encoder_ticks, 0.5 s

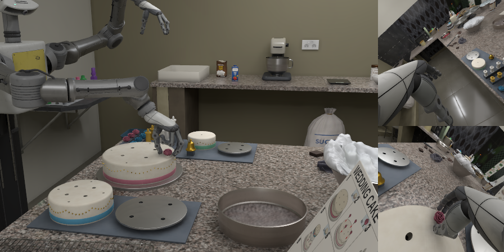R joints 72 51 -66 73 -120 60 -135, 778 -214 96, 0 0 -100, 100 -4 0, 37, tips 14 24 134, 25 77 135, 7 78 136, -11 43 70. L joints 63 87 -12 116 91 -103 45, 532 414 476, 0 0 -100, -100 0 0, 104, tips 9 10 133, 25 -112 135, 6 -113 135, -11 -113 131. Torso joints 732. Base. Camera 1167 -1494 547, -23 94 -26, 97 23 -1
2865,2625,1300,2879,682,2731,513,37,14,24,134,25,77,135,7,78,136,-11,43,70,2767,3042,1909,3371,3087,880,2557,104,9,10,133,25,-112,135,6,-113,135,-11,-113,131,732,0,0,2048

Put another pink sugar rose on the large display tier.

2875,2633,1329,2892,687,2766,502,37,15,24,134,25,78,135,7,79,135,-11,43,71,2759,3044,1912,3375,3086,885,2558,104,9,10,133,25,-112,135,6,-113,135,-11,-113,131,735,0,0,2048
